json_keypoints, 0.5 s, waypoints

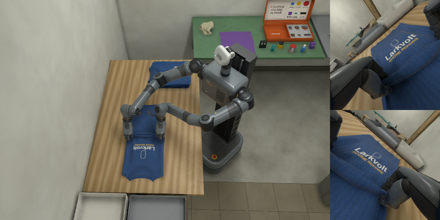R 707 -259 21, 2 1 -100, 69 73 2, 10, tips 16 26 125, 24 52 126, 6 54 125, -13 52 122. L 554 -121 21, 1 1 -100, -69 -72 -1, 14, tips 16 -26 125, 24 -55 126, 6 -57 125, -13 -54 121. Base. Camera 1140 707 1758, -36 -46 -81, -74 67 -5
{"right": {"points": [704.6, -260.2, 140.8, 696.5, -269.9, 20.5, 717.4, -247.8, 21.2], "thumb": [16.3, 26.2, 124.7], "index": [23.9, 52.4, 125.5], "middle": [5.6, 53.9, 125.0], "ring": [-13.0, 51.6, 121.7]}, "left": {"points": [552.8, -122.2, 140.5, 542.3, -132.9, 20.3, 565.5, -108.7, 20.8], "thumb": [16.2, -25.9, 124.7], "index": [24.2, -55.4, 126.2], "middle": [5.6, -56.5, 125.3], "ring": [-13.2, -54.1, 121.1]}, "base": [0.0, 0.0, 0.000]}

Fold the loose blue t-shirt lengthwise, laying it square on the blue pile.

{"right": {"points": [705.7, -261.4, 136.2, 700.7, -267.3, 16.0, 714.5, -252.8, 16.4], "thumb": [19.8, 56.9, 114.0], "index": [22.7, 35.1, 118.1], "middle": [5.6, 44.6, 121.0], "ring": [-12.5, 47.8, 121.1]}, "left": {"points": [553.5, -122.5, 136.2, 547.1, -128.0, 16.1, 561.2, -113.3, 16.4], "thumb": [17.4, -36.5, 121.9], "index": [23.3, -45.6, 123.0], "middle": [5.6, -48.5, 124.3], "ring": [-13.1, -47.8, 121.2]}}
